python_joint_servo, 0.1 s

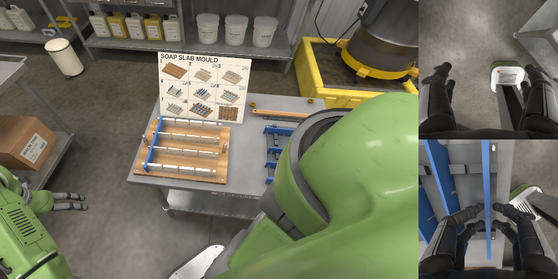R joints 79 -41 74 71 133 130 -85, 144 -507 52, 0 0 -100, -77 64 0, 15, tips 18 -15 146, 18 16 146, -18 15 146, -18 -15 146. L joints 10 -18 74 57 119 149 -161, 477 268 128, 0 0 -100, 0 -100 0, 126, tips 18 74 147, 18 -74 147, -18 -74 147, -18 74 147. Torso joints 740. Base. Head -33 55. Camera 92 -40 768, 48 -31 -82, -55 -84 0
right.servo_j([1.373, -0.717, 1.286, 1.232, 2.328, 2.261, -1.489])
right.gripper.move(0.015)
right.move_thumb(0.018, -0.015, 0.146)
right.move_index(0.018, 0.016, 0.146)
right.move_middle(-0.018, 0.015, 0.146)
right.move_ring(-0.018, -0.015, 0.146)
left.servo_j([0.176, -0.314, 1.293, 0.991, 2.084, 2.592, -2.805])
left.gripper.move(0.126)
left.move_thumb(0.018, 0.074, 0.147)
left.move_index(0.018, -0.074, 0.147)
left.move_middle(-0.018, -0.074, 0.147)
left.move_ring(-0.018, 0.074, 0.147)
torso.move(0.740)
base.move(0.000, 0.000, 0.000)
head.move(-0.579, 0.964)

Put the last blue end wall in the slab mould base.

right.servo_j([1.373, -0.712, 1.265, 1.237, 2.343, 2.239, -1.474])
right.move_thumb(0.018, -0.016, 0.146)
